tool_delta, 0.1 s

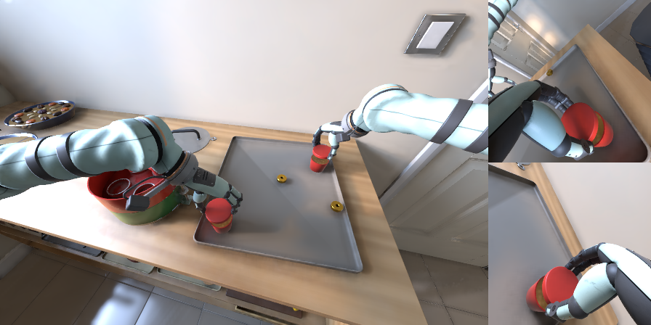R 235 331 400, 0 100 0, -28 0 96, 53, tips 12 6 104, 18 71 105, 3 72 105. L -62 332 200, 0 100 0, -100 0 -3, 53, tips 13 -6 104, 18 -72 105, 3 -72 105. Base. Head 4 29. Camera 414, -1 69 72, 100 2 0

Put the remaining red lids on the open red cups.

R500500503500501500485t502517499i499489499m500494499 L500500503501501500485t501482498i499512499m501506499 B500500500 E500501
